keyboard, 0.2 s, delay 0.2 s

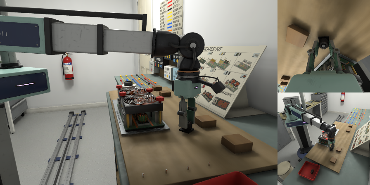R 143 230 546, 0 100 0, -70 1 -71, 32. Base. Camera 276, -1 24 97, 100 3 0

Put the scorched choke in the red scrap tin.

> a1 r15 s8 e3 x11
